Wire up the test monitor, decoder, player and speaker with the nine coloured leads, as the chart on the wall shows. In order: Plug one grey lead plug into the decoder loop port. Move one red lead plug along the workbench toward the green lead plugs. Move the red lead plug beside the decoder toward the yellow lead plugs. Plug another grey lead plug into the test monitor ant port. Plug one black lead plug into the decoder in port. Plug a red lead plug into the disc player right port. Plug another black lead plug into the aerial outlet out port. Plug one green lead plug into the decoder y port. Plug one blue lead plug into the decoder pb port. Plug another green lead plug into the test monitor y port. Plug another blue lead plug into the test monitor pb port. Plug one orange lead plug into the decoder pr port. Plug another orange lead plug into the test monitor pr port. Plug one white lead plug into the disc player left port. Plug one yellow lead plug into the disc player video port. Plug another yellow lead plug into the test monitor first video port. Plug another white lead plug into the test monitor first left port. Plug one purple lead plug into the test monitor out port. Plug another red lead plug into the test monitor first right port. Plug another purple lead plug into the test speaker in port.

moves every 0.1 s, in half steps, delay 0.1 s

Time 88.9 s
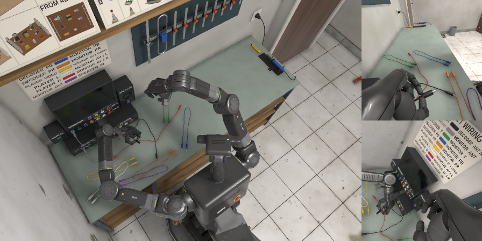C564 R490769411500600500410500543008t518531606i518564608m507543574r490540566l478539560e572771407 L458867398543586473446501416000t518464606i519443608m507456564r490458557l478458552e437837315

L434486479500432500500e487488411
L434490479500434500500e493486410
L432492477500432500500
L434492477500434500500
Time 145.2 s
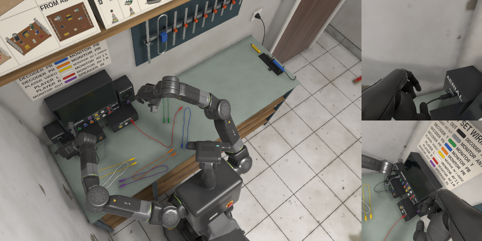C564 R480769403500600500409500542008t518531606i518564608m507543574r490540566l478539560e562771400 L371852381467585540577500564018t517476606i517430608m507456574r490460566l479461560e430805302

L627492459t498515515i499486516e498502450
L632494462t499512513i500492511
L634494464i500497505
L632494462e509478487
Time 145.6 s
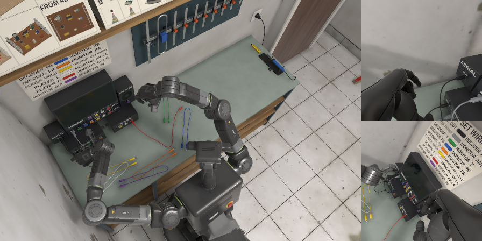C564 R480769403500600500409500542008t518531606i518564608m507543574r490540566l478539560e562771400 L395850372466585540577500564046t515494622i515411623m507456574r490460566l479461560e430804291

L632496462
L632496464
L630496464
L624496467e514464529
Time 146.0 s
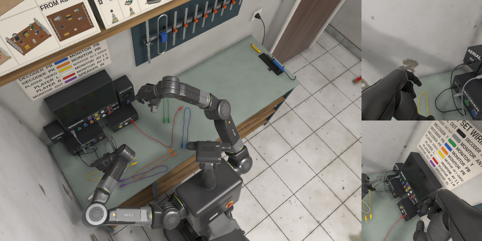C564 R480769403500600500409500542008t518531606i518564608m507543574r490540566l478539560e561771400 L420850364466585540577500564047t515496624i515411624m507456574r490460566l479461560e431800289

L614496470e525446534
L594496475e529442534
L571498481e524458528
L541498489
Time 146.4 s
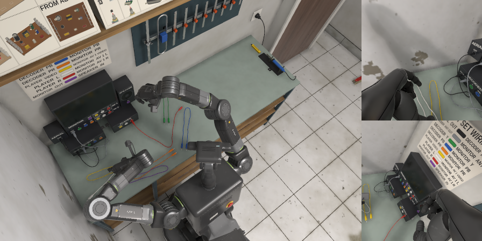C564 R480769403500600500409500542008t518531606i518564608m507543574r490540566l478539560e561771400 L441849358466585540577500564048t515496624i515411624m507456574r490460566l479461560e435792294

hold
hold
hold
L504498500
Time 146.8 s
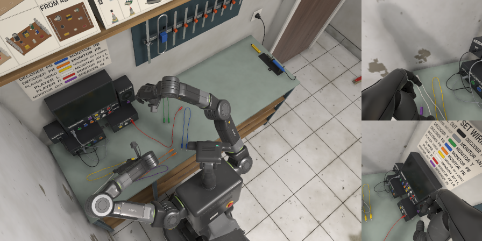C564 R480769403500600500409500542008t518531606i518564608m507543574r490540566l478539560e561771400 L446849357467585540577500564048t515496624i515411624m507456574r490460566l479461560e437789296

B500499497
B501498489
B502495478
B503492466
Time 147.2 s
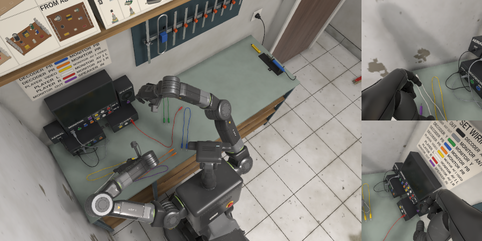C564 R481769404500600500410500543008t518531606i518564608m507543574r490540566l478539560e563771400 L447849358468586540578500563048t515496624i515411624m507456574r490460566l479461560e437789298

B504490455
B504488445
B505486436
B505484429
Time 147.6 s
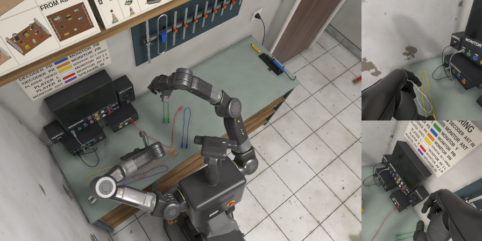C564 R499769420500600500417500556008t518531606i518564608m507543574r490540566l478539560e582771404 L458850379474586544586500551048t515496624i515411624m507456574r490460566l479461560e440789325

B505483424
B505482421
B506482419
B506482420
